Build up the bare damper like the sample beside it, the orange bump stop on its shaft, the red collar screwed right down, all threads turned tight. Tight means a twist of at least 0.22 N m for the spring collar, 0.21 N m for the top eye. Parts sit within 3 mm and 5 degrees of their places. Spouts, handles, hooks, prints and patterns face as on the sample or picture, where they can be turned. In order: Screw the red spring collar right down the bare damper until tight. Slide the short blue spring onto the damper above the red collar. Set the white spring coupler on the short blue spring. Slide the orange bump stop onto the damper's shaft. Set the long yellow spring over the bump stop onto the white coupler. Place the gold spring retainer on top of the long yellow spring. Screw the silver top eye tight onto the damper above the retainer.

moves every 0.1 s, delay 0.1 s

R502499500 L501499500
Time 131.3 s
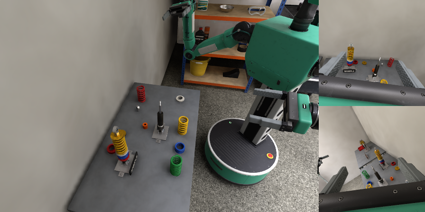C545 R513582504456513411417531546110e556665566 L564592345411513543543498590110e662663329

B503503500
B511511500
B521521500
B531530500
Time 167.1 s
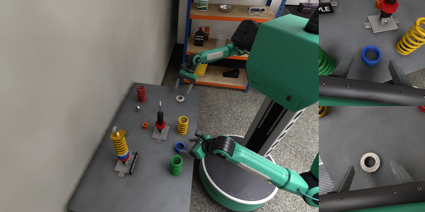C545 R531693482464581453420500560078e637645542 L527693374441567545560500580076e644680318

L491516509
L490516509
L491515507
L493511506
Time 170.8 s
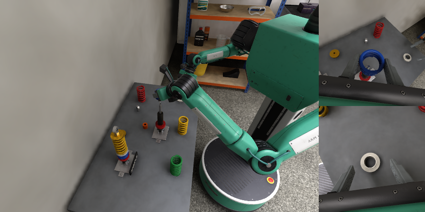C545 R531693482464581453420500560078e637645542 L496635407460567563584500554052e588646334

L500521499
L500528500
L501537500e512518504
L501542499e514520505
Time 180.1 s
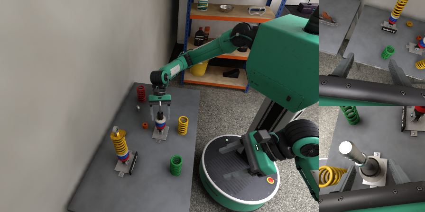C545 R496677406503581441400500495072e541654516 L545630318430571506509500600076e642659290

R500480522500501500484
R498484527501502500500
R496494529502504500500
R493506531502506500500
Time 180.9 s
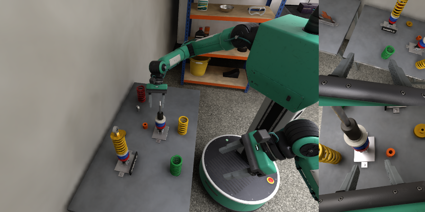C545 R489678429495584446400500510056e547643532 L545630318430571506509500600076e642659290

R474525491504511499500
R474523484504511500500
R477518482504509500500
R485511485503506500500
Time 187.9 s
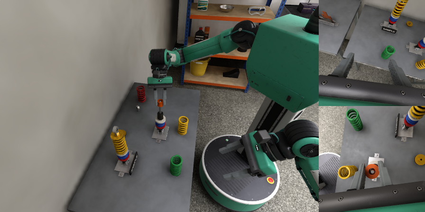C545 R496649405502588453400500495027e526644506 L545630318430571506509500600076e642659290

R500504500
R500505500
R501508500
R501511500
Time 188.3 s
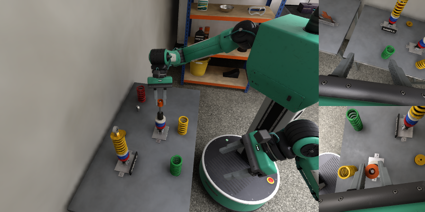C545 R496649405502588453400499495027e526644507 L545630318430571506509500600076e642659290

R501512500
hold
hold
R500505500
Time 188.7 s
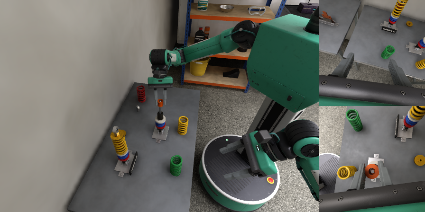C545 R496649405501588452400499495027e527644507 L546630318430571506509500600076e642659290

R499500500
R500499500
R501499500
hold
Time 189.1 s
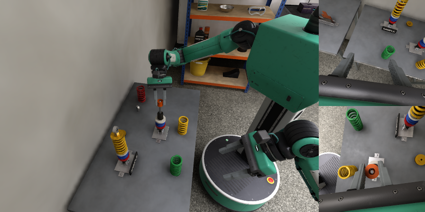C545 R496649404502588453400500495026e526644506 L545630318430571506509500600076e642659290

R503500501
R502500502
Re501503498
R500501502
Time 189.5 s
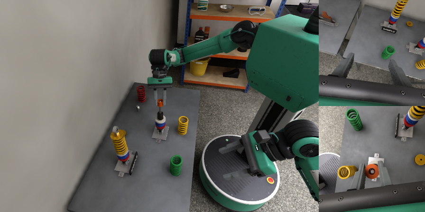C545 R496649405502588453400500495026e526644507 L545630318430571506509500600076e642659290

R500501501
R500502500
hold
R500503500
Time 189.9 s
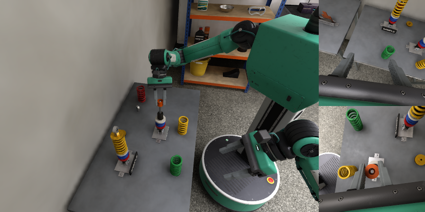C545 R496649405502588453400500495026e527644506 L545630318430571506509500600076e642659290

R501504500
R501509501
R501512501
R501510500
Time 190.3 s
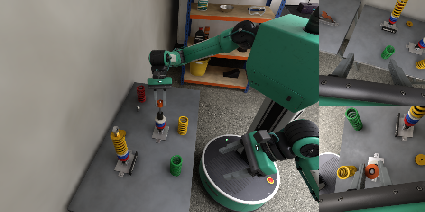C545 R496651405502588452400500495026e527645507 L545630318430571506509500600076e642659290

hold
hold
hold
R501508500
R501515501
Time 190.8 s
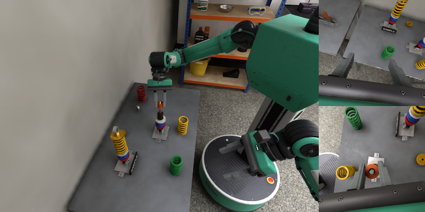C545 R496652405502588453400500495026e528645507 L545630318430571506509500600076e642659290

R501522501
R501527500
R501526500
R502521500
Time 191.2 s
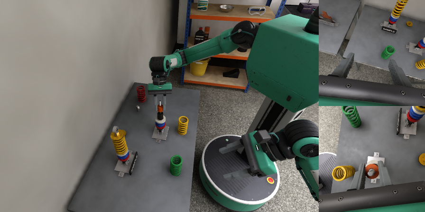C545 R496659405502588453400500495026e530647509 L545630318430571506509500600076e642659290

R501510500
R501501500
hold
R501500500
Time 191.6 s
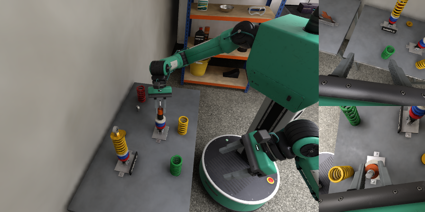C545 R496663405502588453400500495026e531648509 L545630318430571506509500600076e642659290

hold
hold
R501500500500500500528
hold
hold
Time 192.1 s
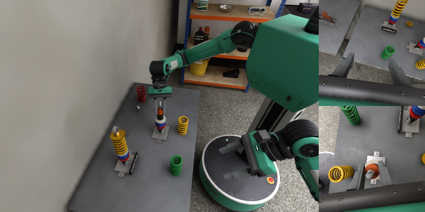C545 R496663405502588453400500495038e531648509 L545630318430571506509500600076e642659290

hold
R502497503
R501493507
R501487513
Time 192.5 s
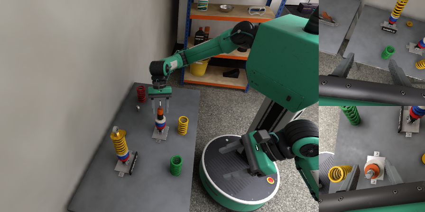C545 R496663405502588453400500495054e532648510 L545630318430571506509500600076e642659290

R502480519e501491512
R505481524501499500522
R510489526501498500500
R518499526500497500500
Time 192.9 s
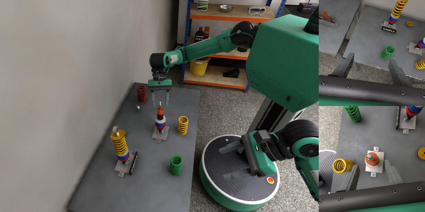C545 R496656413502588453400500495055e532644516 L545630318430571506509500600076e642659290

R525509527501496500500
R530516523501496500500
R531519514501495500500
R532520501501495500500e513505508
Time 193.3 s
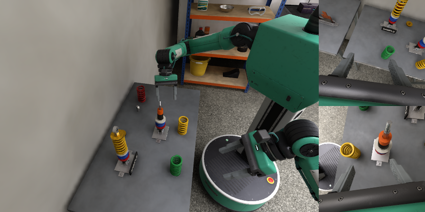C545 R505660424504589454401500490076e540638530 L545630318430571506509500600076e642659290

R533522488501495500500e507517494
R533522478501495500500e502524484
R528518474501495500500e498526477
R521513476501496500500
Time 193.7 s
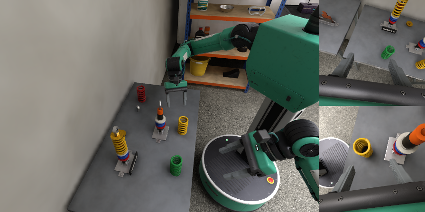C545 R519669421508589456402500482076e544643530 L545630318430571506509500600076e642659290

R514508483
R508504491500499500500
hold
hold
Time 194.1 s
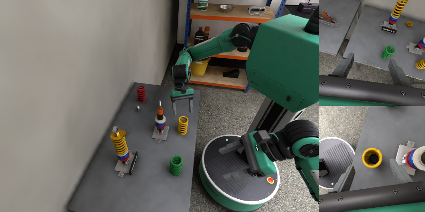C545 R526674413509590457402500478076e544650523 L545630318430571506509500600076e642659290

hold
hold
R501503498
R501509495
R502515492
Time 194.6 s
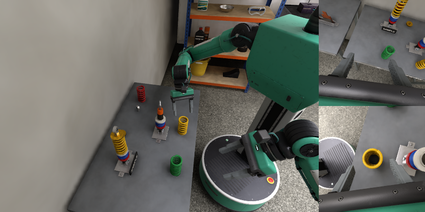C545 R526675413510590457402500478076e544651523 L545630318430571506509500600076e642659290

R502520489
R502521489
R502519491
R502514494
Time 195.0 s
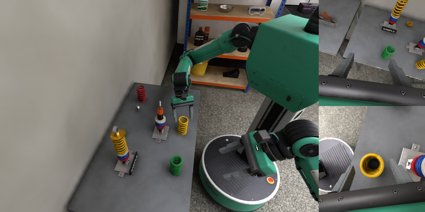C545 R526683408510590457402500478076e545655519 L545630318430571506509500600076e642659290

R502510496
R502505498
hold
hold
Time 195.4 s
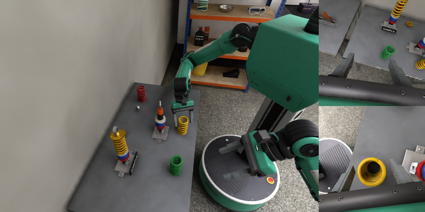C545 R527688406510590457402500478076e546658517 L545630318430571506509500600076e642659290

R500499500500500500460
R500499500500500500460
R501499500500500500460
R501499501500500500460
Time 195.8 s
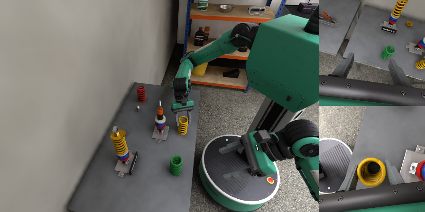C545 R526688406510590457402500478051e546658517 L545630318430571506509500600076e642659290

R501498501500500500490
R501493500500500500490
R500484500500500500490
R497473502
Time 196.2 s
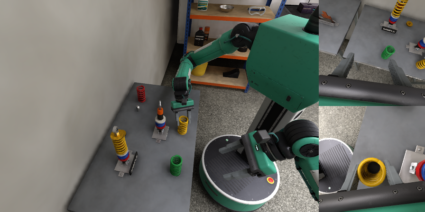C545 R527687406510590457402500478051e546657517 L545630318430571506509500600076e642659290

R492462505500501501500
R484455508500503501500e484487498
R478452510500504500500
R475452510500504500500
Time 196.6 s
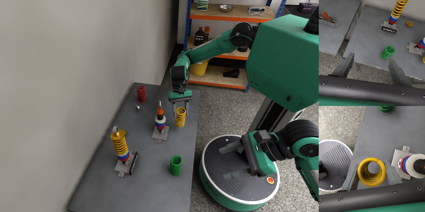C545 R521670409508590457402500481051e541653517 L545630318430571506509500600076e642659290

R474452511500504501500
R475452511500504500500
R475451511500504500500
R475451511500504501500
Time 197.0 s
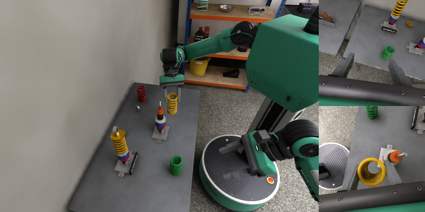C545 R509649413506590457401500487051e532644516 L545630318430571506509500600076e642659290

R475452511500504501500e481475495
R477456510500504500500e482471499
R480460508500504500500e484468502
R486471506e489473503
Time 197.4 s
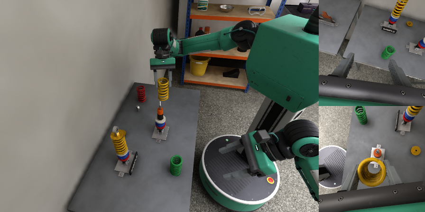C545 R498629417503590456400500493051e524632514 L545630318430571506509500600076e642659290

R492480504500501501500e494484502
R497490502
R500496500500501500500
hold
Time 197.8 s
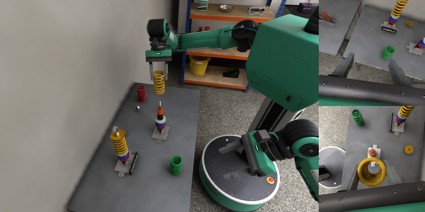C545 R495623419502590456400500495051e521624515 L545630318430571506509500600076e642659290

hold
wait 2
R503498500
hold
hold
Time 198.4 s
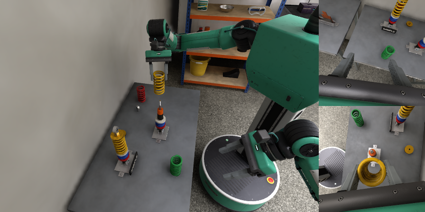C545 R495623419502590456400500495051e521625515 L545630318430571506509500600076e642659290

hold
R502498494
R502498487
R502498477
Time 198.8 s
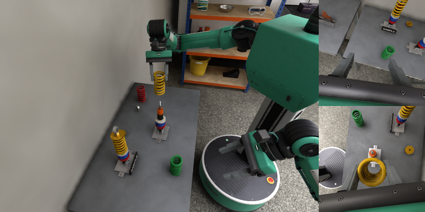C545 R495623417502590456400500495051e521625514 L545630318430571506509500600076e642659290

R502498471
R503502474
R503508482
R502519491
